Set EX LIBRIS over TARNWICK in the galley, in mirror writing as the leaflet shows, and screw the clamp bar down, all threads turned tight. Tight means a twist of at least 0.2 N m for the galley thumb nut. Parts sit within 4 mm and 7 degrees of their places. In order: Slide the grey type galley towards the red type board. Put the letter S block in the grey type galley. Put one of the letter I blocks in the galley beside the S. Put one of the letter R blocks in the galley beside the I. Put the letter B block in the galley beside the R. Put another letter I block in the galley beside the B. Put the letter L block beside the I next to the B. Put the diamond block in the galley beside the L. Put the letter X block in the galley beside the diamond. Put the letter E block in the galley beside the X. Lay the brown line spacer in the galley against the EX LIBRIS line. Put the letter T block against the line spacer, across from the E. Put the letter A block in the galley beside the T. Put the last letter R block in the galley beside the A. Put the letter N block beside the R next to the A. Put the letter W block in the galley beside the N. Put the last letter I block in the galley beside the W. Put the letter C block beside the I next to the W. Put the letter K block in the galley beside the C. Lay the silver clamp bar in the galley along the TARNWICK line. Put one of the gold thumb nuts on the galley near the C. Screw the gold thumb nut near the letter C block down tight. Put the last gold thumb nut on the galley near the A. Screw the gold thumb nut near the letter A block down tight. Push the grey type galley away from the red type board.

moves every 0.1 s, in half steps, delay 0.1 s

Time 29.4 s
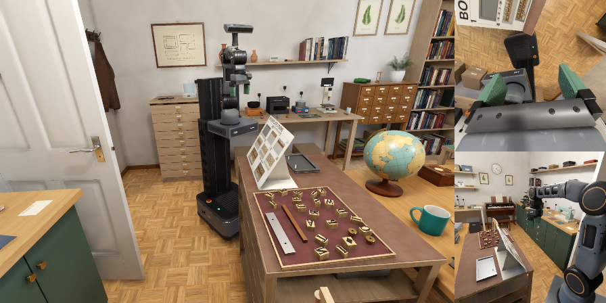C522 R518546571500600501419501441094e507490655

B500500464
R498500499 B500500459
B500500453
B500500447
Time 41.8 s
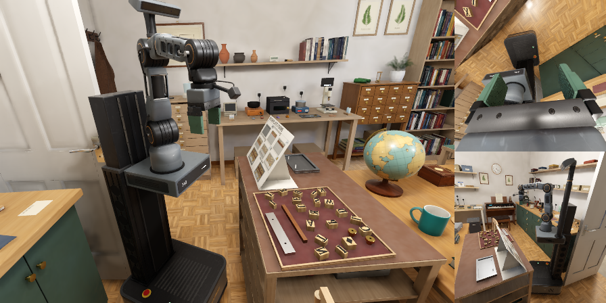C522 R483546404500600501459501409094e432490471

B501500501
B509500507
B523500519
B536501531
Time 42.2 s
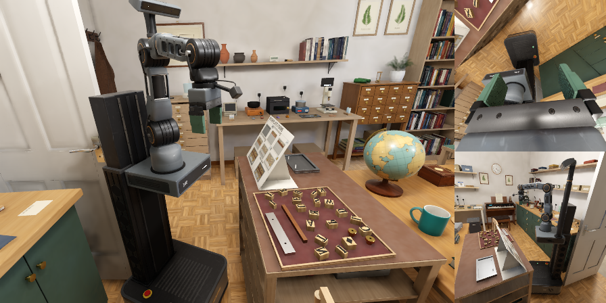C522 R486545404500600501460501409094e434490471

B542502537
B538501533
B524501520
B510500510
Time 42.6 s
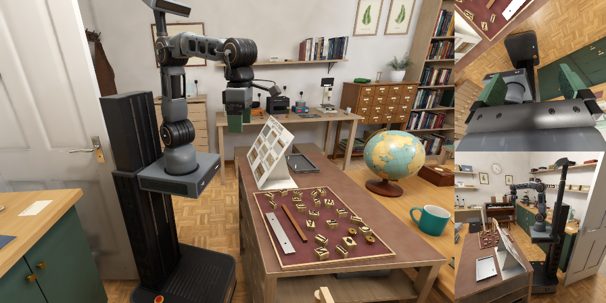C522 R510546404500600501469501405094e450490466

B506500513
B510501527
B517501545
R505502502 B522501556
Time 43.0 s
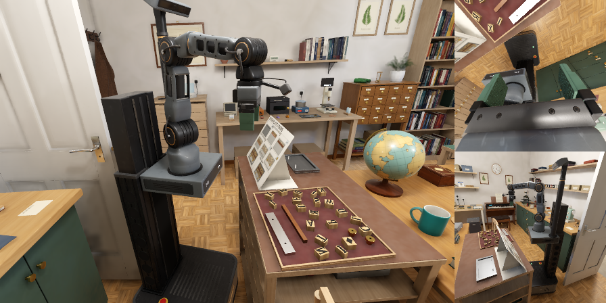C522 R518545409500600501475501403094e455490466

B524502563
B524502565
B522502560
B519501550
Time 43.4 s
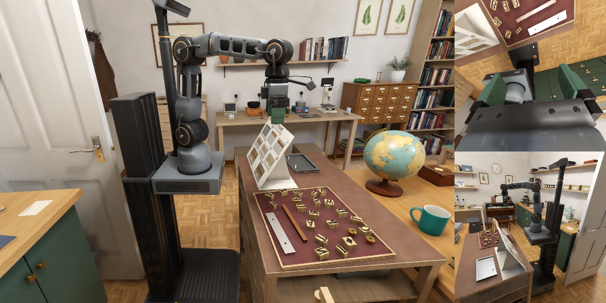C522 R542546426500600501496501400094e469490469

B515501538
B508501521
R498498498
R495498497
